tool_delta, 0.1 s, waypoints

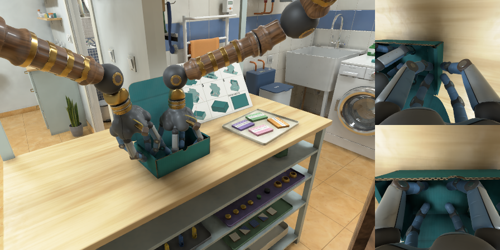R -50 496 787, 0 100 0, -99 0 14, 69, tips 0 -44 179, 44 0 179, 0 45 179, -44 0 179. L -163 445 701, 22 96 17, -11 20 -97, 31, tips 0 24 179, 25 -4 180, 2 -26 180, -24 0 179. Base. Camera 1377, -2 44 90, 100 4 0

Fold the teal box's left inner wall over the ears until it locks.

R501500506500500500501t500500500i501501501m500501501r500500500 L501500506493494499499t500500500i498506499m495502499r500500500 B500500500
